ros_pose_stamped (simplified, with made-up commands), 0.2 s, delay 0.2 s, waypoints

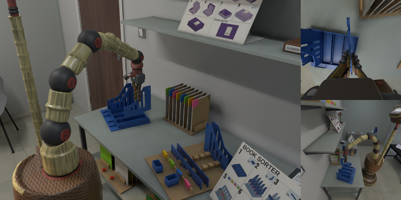R 580 353 175, 0 0 -100, 15 -99 0, 3. Base. Camera -27 -1064 917, 40 81 -44, 90 -44 -1
pose: {position: {x: 0.5802, y: 0.3531, z: 0.1754}, orientation: {x: -0.997, y: -0.077, z: -0.002, w: 0.002}}
gripper: {position: 0.0032}
base: {forward: 0.0000, left: 0.0000, turn_left: 0.000}

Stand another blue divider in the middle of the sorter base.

pose: {position: {x: 0.5458, y: 0.4684, z: 0.1574}, orientation: {x: -1.000, y: 0.028, z: -0.001, w: 0.004}}
gripper: {position: 0.0000}
base: {forward: 0.0000, left: -0.0002, turn_left: 0.000}
